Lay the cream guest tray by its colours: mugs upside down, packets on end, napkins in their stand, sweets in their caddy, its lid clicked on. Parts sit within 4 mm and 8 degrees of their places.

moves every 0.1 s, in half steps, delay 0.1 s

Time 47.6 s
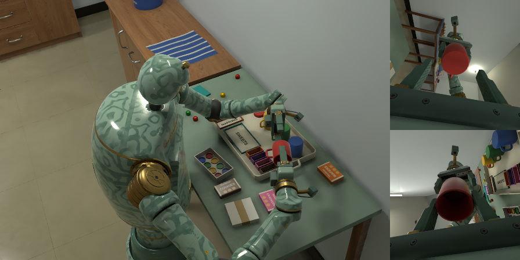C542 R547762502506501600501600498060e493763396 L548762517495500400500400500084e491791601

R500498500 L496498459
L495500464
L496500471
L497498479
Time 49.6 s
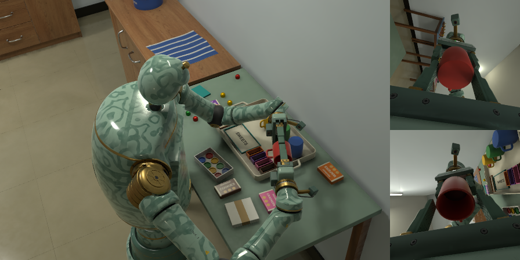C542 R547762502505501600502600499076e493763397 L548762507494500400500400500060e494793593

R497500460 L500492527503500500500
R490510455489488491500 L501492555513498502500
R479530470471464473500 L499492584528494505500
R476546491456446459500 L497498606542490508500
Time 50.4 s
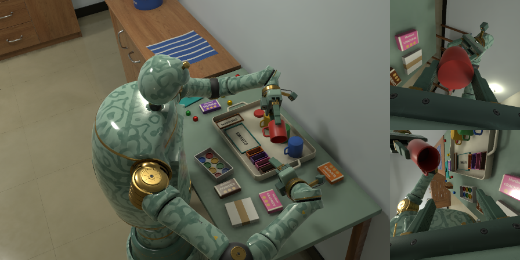C542 R541775496467542584543586473073e504749402 L548762537502538408509408462060e491774622

R482568516444430454500 L493522628548490509500
R483568517445432455500 L493524628548490509500
R486568517445434455500 L494528627546490510500
R490566519444434454500 L493532628546488507500
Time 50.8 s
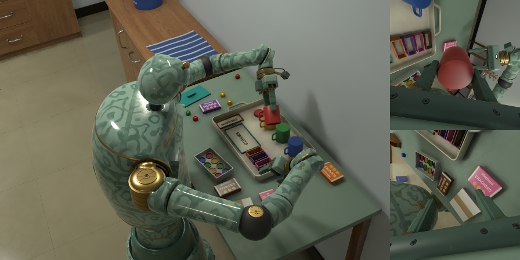C542 R537789499456582537581554477073e517736422 L546766564506568427519427434060e484757636

R494562521444436454500 L491538627546488507500
R497558521445438452500 L490542625548490509500
R500554518445442452500 L493548623549490510500
R502550517452450457500 L492558619549488510500
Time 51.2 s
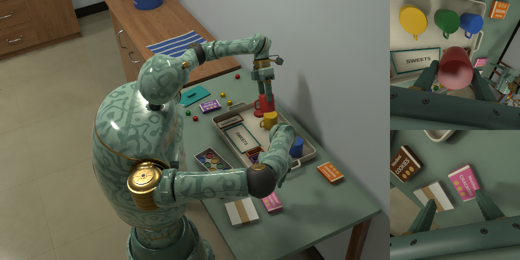C542 R537803503483597482598519506073e522726449 L544774592506589454529454416060e477747643

R499544517467464468500 L491568614550488509500
R498530513480480480500 L492578603546490507500
R498514504 L494588585538492507500
L496588562525494505500
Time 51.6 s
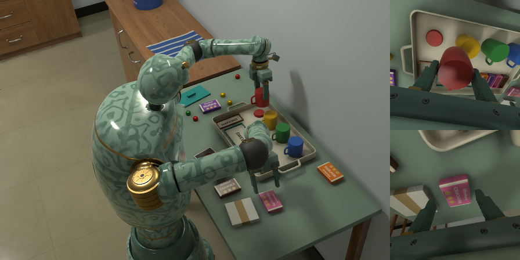C542 R537812506515588455595500531073e520725470 L543788616502599487539488409060e473745644

L498576537515498502500
L498550515
L497524505
hold
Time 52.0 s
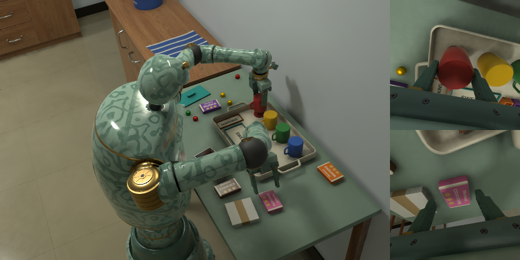C542 R537812506515588455595500531073e520725471 L542803625499600500542501409060e472749644

hold
hold
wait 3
R500508497500500500497 L496506498500498500500
R502520496500500500496e503522495 L494516500502496499500
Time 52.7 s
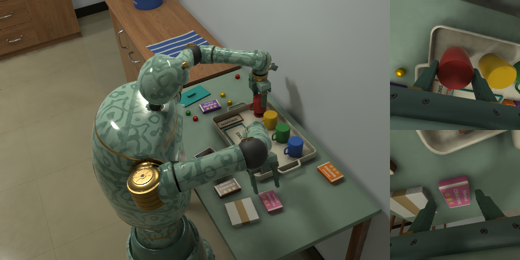C542 R537813506515588455595500531073e520725471 L542804626500600500542500409060e472749644

R502526496e505536490 L496520501
R500526497500500500497 L497518500
R500524497 L499516498
R499520498502500499497 L498514501
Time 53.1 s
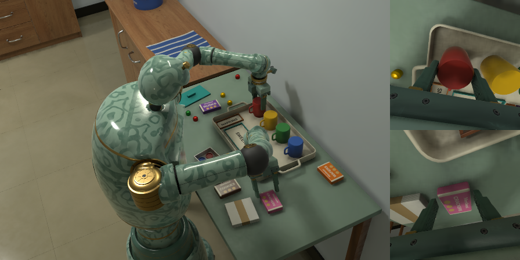C542 R538818505515588455595500531066e520731470 L541809626500600501543501410060e471749644

R497514500 L498510501
R499508498500500500500 L499508498
hold
hold
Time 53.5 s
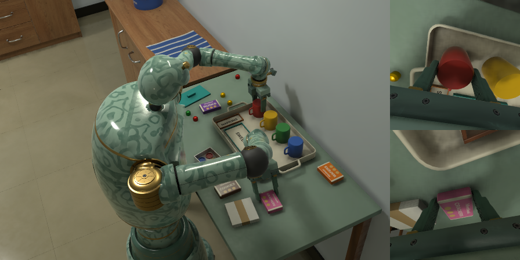C542 R538821505515588455595500531063e520733470 L541811626500600501543501410060e471750644

R500500500500500500497
hold
R498500501500500500497
hold
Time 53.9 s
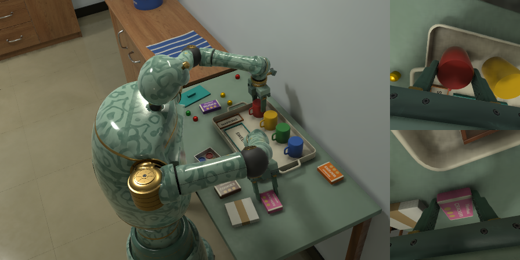C542 R538821505515588455595500531058e520733470 L541811626500600501543501410060e471750644

R500498500500500500497
hold
hold
hold
L500498500
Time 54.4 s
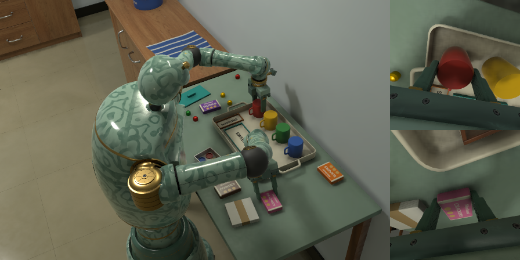C542 R538821505515588455595500531056e520733470 L541811626500600501543501410060e471750644

R499500498500500500497
R499500498500500500496
R497498500500500500508
L499500498500500500516
hold
R500500500
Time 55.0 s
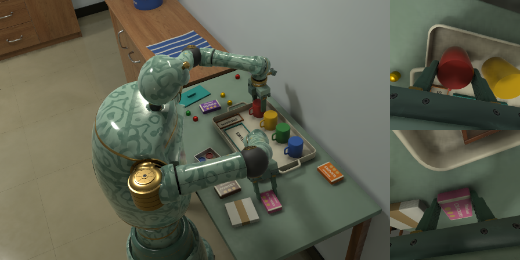C542 R538821505515588455595500531055e520733470 L541811626500600501543501410071e472751643

L498498501
R500492500 L498490501
R500472500 L500468500
R500448503506500500500 L487446503498500504500
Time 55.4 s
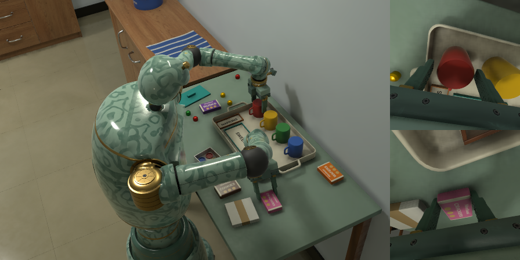C542 R538821505515588455595500531055e520733470 L541810626500600501543501410076e471750644

R499422511519498507500 L454436517492502518500
R498412525537496512500 L419444531487504530500
R499420538558494518500 L394468542485506537500
R498436549575492522500 L378496548483506541497
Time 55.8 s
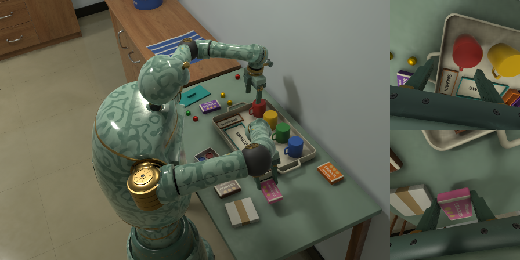C542 R538806508512594469594499533055e522724461 L532798629489599496542501409076e468742646

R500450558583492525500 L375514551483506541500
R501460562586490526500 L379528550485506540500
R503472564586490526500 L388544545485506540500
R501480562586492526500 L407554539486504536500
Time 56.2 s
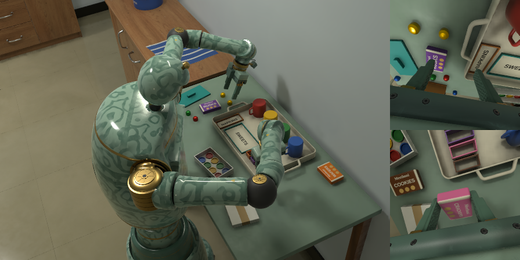C542 R537795520494596526592495538055e522733437 L507800640461591485537501407073e459730648

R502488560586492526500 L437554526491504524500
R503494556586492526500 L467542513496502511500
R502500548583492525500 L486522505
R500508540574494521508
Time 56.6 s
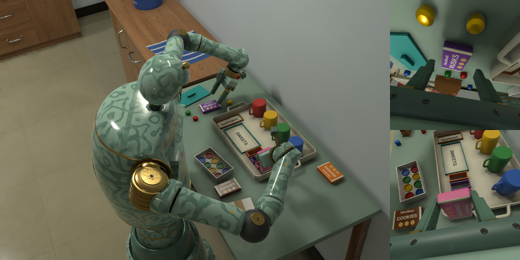C542 R537792533475561575591488540056e515759429 L493811645445581480535501406073e460733648

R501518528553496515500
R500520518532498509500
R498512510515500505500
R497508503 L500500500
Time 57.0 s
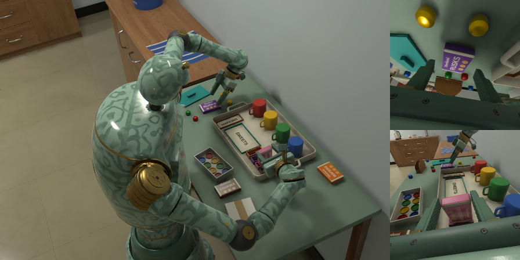C542 R538794540466523591591483538056e507776436 L492812646445581480535501406073e460733648

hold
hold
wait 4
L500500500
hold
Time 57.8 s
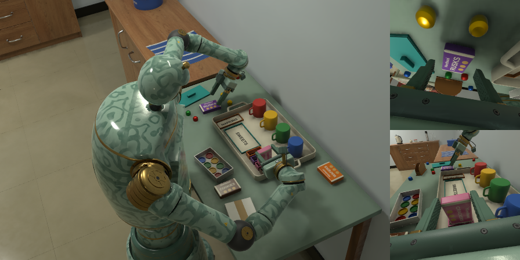C542 R537795540466521592591483537056e507778437 L492812646445581480535501406073e460733648

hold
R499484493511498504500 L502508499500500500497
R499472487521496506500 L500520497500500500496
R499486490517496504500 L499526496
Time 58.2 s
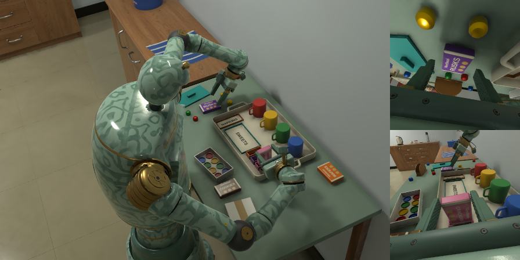C542 R537794540466518592591483537056e506778437 L493813646445581480535501406070e460734648

R499508498 L497526497500500500497
R500518500 L499524498
R499516498 L500520500500500500497
R499510496 L500514500
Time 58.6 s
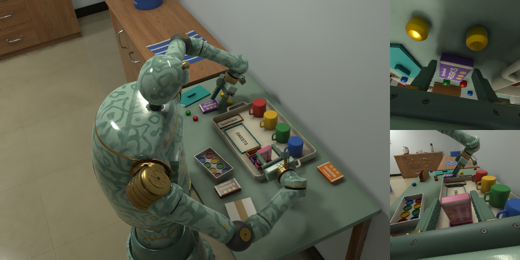C542 R537794539464511593591482538056e505780438 L493818645444581480535501406066e461738648

R499504496 L500508500502500499497
R498502494497500500500
R495504497493500501500 L499500498500500500497
R498508513480498501500
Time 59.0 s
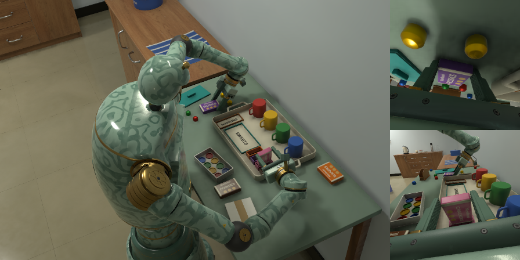C542 R537796538464511593591482538056e505780438 L493821645445581481535501406060e462739648

R500512527467496502500 L500498500500500500497
R502514533462498502500
R504516529467500502500
R503512519479500503500 L499500498500500500496
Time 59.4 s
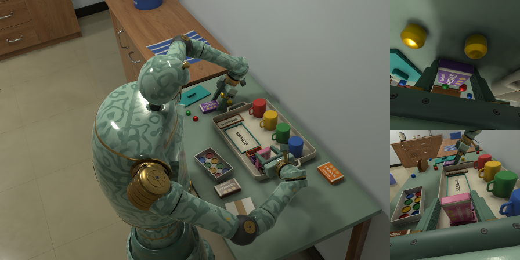C542 R537798542462529588591492542056e510774441 L493821645445581481535501406058e462739648

R501506510490500501500 L499500498500500500508
R498502504496500498500
hold
hold
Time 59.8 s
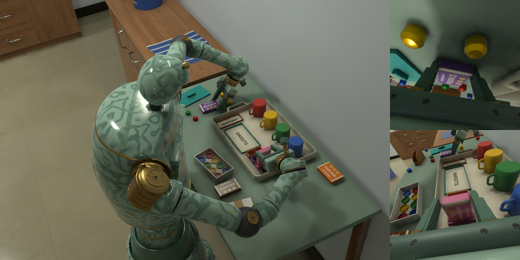C542 R538800545462538584591497542056e512771444 L493821645445581481535501406058e462739648

hold
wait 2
R500500500500500500512
hold
hold
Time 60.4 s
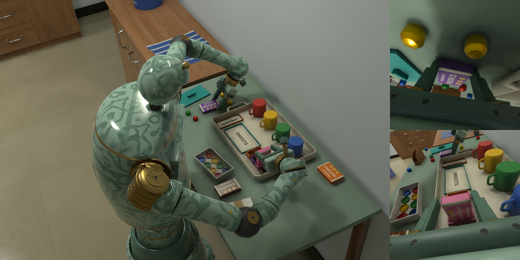C542 R538800545462538584591497542068e512771444 L493821645445581481535501406058e462739648

hold
R499490493498500501500 L500486500
R500474482494500505500 L502464499
R498470462479502518500 L508440488506484500500
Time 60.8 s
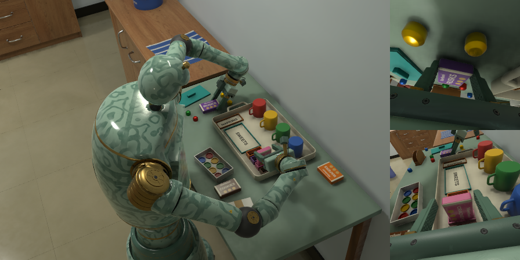C542 R538799544462539584591498542068e512771443 L493819645445581481535501406058e461739648

R490484440456506541500 L518422469516458500500
R484498427438512554506 L527422452524436503500
R481506421430518553500 L532438443524420506500
R479512418426526549500 L534456439522410510500
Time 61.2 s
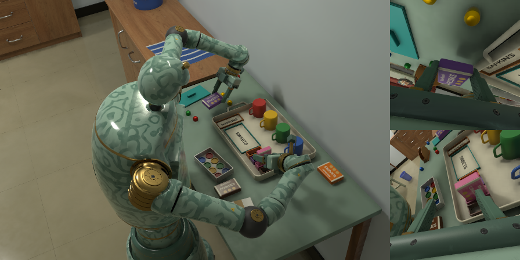C542 R536796531454553571588538529074e516761437 L497804637452584474564513425058e458729648

R479516415425530545500 L534466436520408514500
R480516414424534540500 L536470434516410518500
R480518414424540535500 L536474432513410521500
R480520414424544529500 L536478429510410526500e497496500
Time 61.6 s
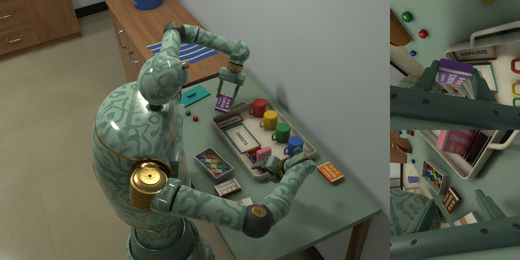C542 R532799513449571549571567478074e518750430 L505797624467584458594529483058e457723648

R480520414423548525500 L537480427507410529500
R483520419424552519500 L537482427504412531500
R484520424425556515500 L536484426499412535500
R483520429427560511500 L536486426495414539500
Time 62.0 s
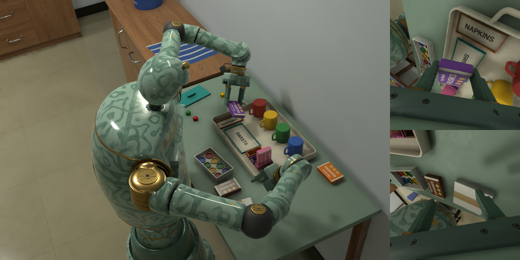C542 R528804495450583525541548422074e518741423 L513793608481581444576548544058e457722648

R486520435430562505500e497482487 L536488426492416542500
R488520447443552502500 L533490429488418545500
R492520457457538500500 L532492430485420547500
R493516471476522500500 L531494433482424550500
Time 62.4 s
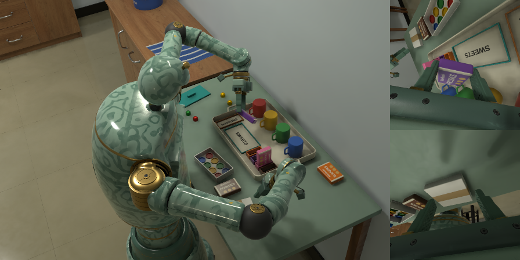C542 R525808482453588506501507400074e517737420 L521790593495573432518568571058e458724648

R495508488490510501500 L530496434479424555500
R499502498497502500500 L527498437476426558500
L525500441475430559500
L522500446470432560500
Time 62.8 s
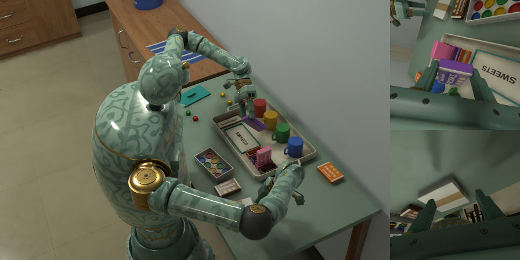C542 R525810480454589503494500400074e516737419 L527790579508562422453571552058e460730648

L520500450467434563500
L517502456466438567500
L515504460464442568500
L514506464461446568500
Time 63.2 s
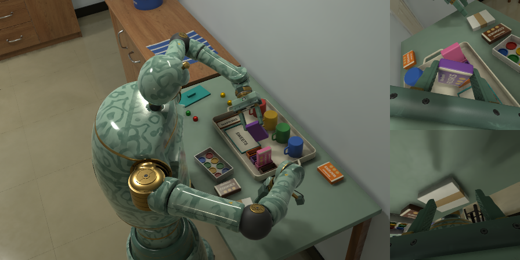C542 R525810480454589502494500400074e517737419 L531790568520549415410543504058e461737648

L512510465460450567500
L512514468465460557500
L510516475473472542500
L507514483483484526500
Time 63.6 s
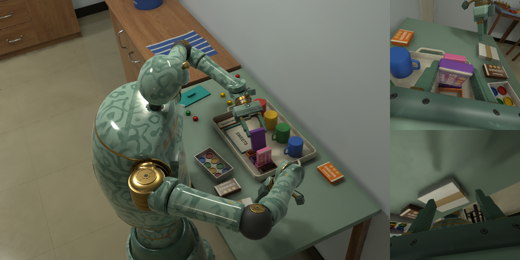C542 R525810480454589502494500400074e517737419 L534793561529536412406495466058e462745647

L502508493494492511500
hold
hold
hold
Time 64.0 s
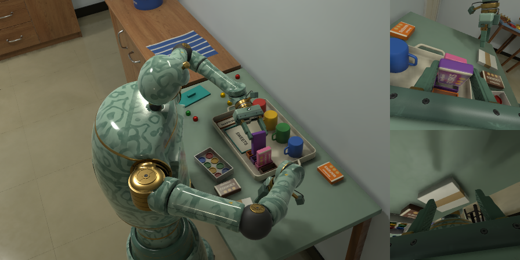C542 R525810480454589502494500400074e517737419 L535795560532534412409485462058e462748646

L500506497
L500512494501502502500
L500514494e498526494
L499514498
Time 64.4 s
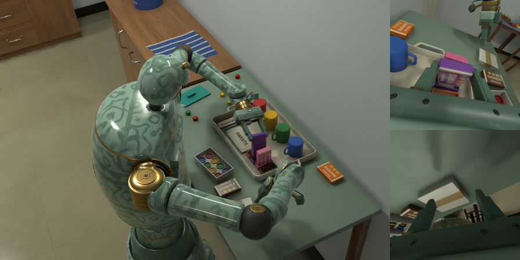C542 R525810480454589502494500400074e517737419 L535796559531535412409485462058e462750646

L498510504
L500506506
L502504506502500499500e494508500
L503504503507498499500e499504498
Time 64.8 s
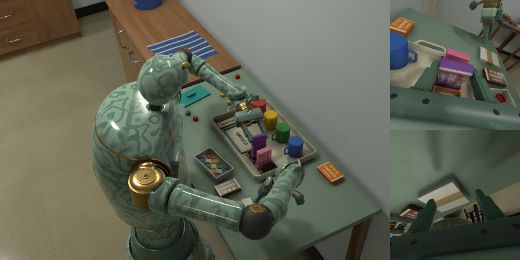C542 R525810480454589503494500400074e517737419 L535799560531535411409485462058e462753645

L499510490521498500500
L497514479536498498500
L496516474537498497500
L497516476531498496500
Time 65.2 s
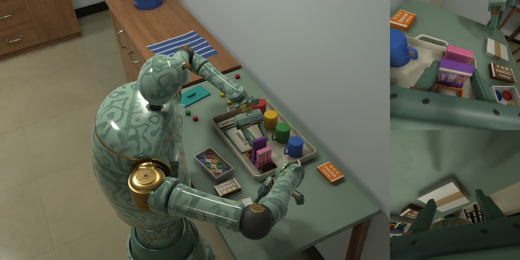C542 R525810480454589502494500400074e517737419 L535801557532550420409493459058e464751645

L500512484521498497500
L501506492511498498500
L500504497
hold
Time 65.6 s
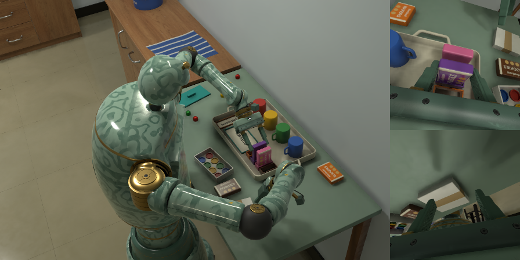C542 R525810480454589502494500400074e517737419 L535804554534560428410500457058e468752644

hold
hold
L500498500500500500510
hold
hold
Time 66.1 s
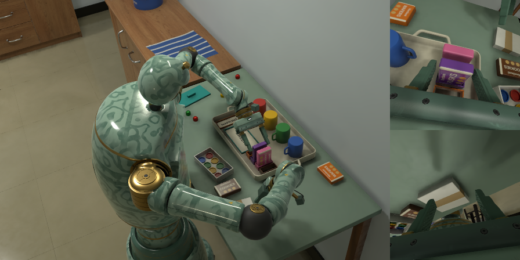C542 R525810480454589502494500400074e517737419 L535804554534560428410500457068e468752644

L497500500
L494492508
L490478525
L502462533509510489500
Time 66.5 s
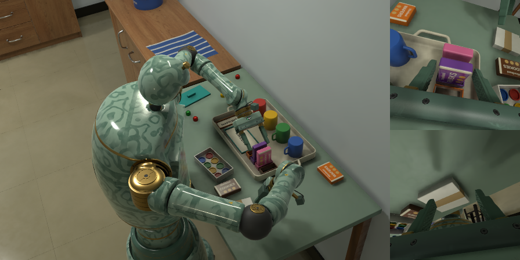C542 R525810480454589503494500400074e517737419 L535803555534560428410500457068e468751644

L526450533525528470500
L551454525538544456506
L563470517546556449500
L570486510547562448500
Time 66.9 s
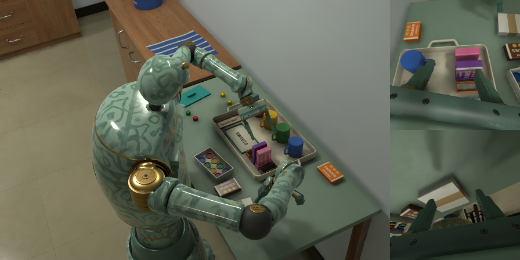C542 R525810480454589502494500400074e517737419 L542794562533567433406529483074e468746645

L574492502546562449500
L577498494544564451500
L579502487543568452500
L579506481541568456500
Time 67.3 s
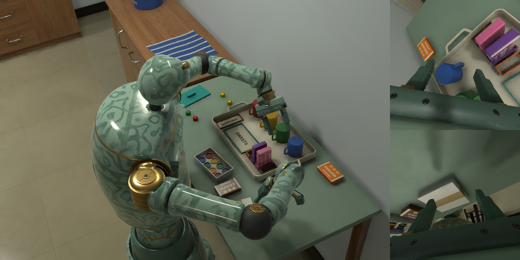C542 R525810480454589502494500400074e517737419 L558792562529577442428557540074e482756638

L581510477540570457500
L578514471540572457500
L576518465540574460500
L572520461538574461500
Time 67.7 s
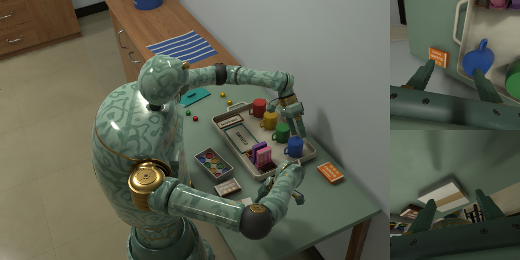C542 R525810480454589502494500400074e517737419 L575795556525584452481553582074e500762623

L568524459535576464500
L559526459535580467500
L550530457533582468500
L541534453532584470500
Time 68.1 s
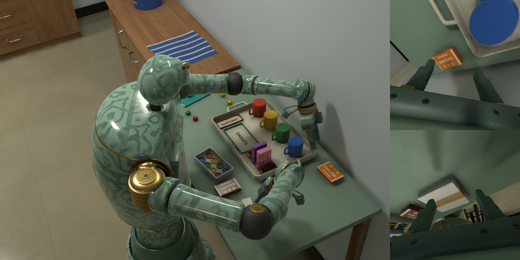C542 R525810480454589502494500400074e517737419 L589800548520590461544528586074e514762605

L533542453530582474500
L525546459526570478500
L518550471517548486500
L511538485509526492500
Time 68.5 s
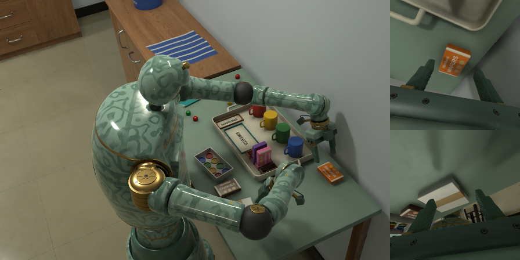C542 R525810480454589502494500400074e517737419 L596809538515594469586503551074e521761587

L503520495
L502504499
hold
hold
L500510500500500500497
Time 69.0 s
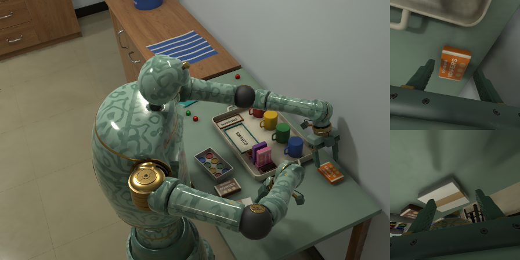C542 R525810480454589502494500400074e517737419 L597812537515594470590500544074e522761582

L500522500500500500496
L499528498500500500497
L499528498
L499526498499500498497
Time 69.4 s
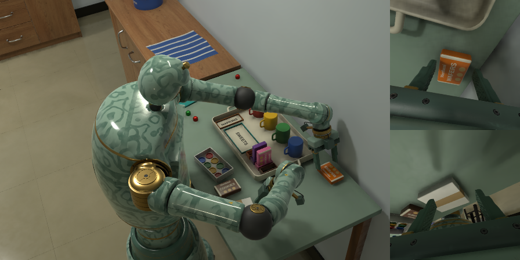C542 R525810480454589502494500400074e517737419 L597816537515594470590500544068e522763581

L500522500
L500514500
L500508500
hold
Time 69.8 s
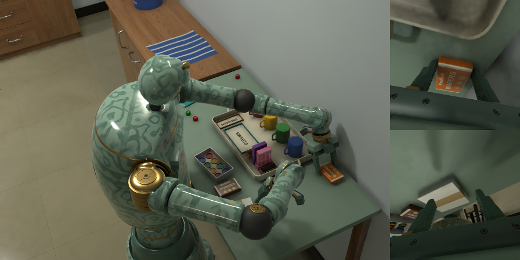C542 R525810480454589502494500400074e517737419 L597821537515594469590500544065e521764580

hold
L498498501500500500497
L498498501500500500496
hold
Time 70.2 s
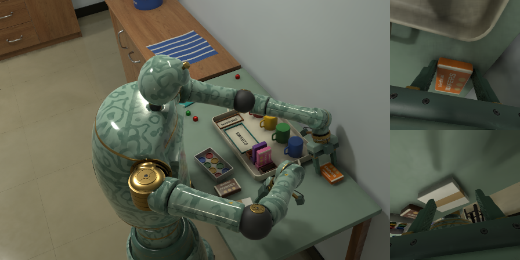C542 R525810480454589502494500400074e517737419 L597822537515594470590500544062e521765579

L500498500500500500497
hold
L499498498500500500497
hold
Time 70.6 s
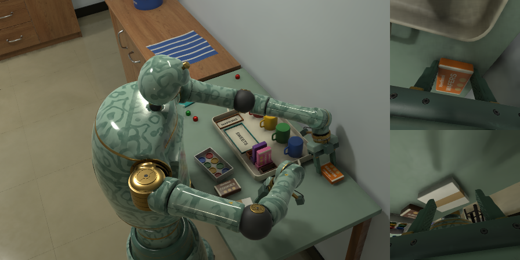C542 R525810480454589502494500400074e517737419 L597822537515594469590500544058e521764579

hold
hold
hold
L493482501500500500497
L483464499498496504496
